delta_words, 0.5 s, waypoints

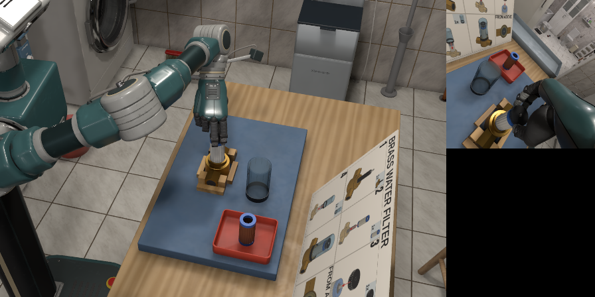R 2 899 953, 1 100 0, -1 0 -100, 27, tips 9 26 124, 25 67 125, 6 69 125, -10 43 56, -22 42 51. Camera 1061, 1 70 71, 100 -1 0

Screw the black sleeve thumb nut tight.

R left 2 down 3 away 1 tipaway 1 cw 12 tipleft 1 close 15t514536485i496480493m499479491r500500500l500500500
